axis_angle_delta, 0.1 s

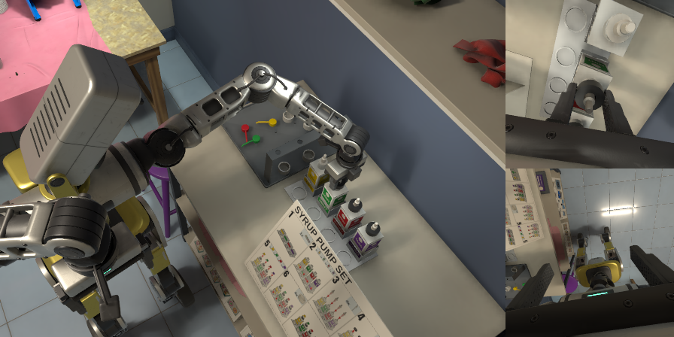R 340 -25 586, 0 0 -100, 0 -100 0, 110. L 291 639 160, 0 0 -100, 4 100 0, 37. Base. Camera 642 -20 1302, -40 36 -84, 62 78 4

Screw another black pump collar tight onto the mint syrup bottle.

left position: 0.0 0.0 -0.1; rotation: 0.00 0.00 -1.00 19.0; gripper: 0.0
base: 0.0 0.0 0.0
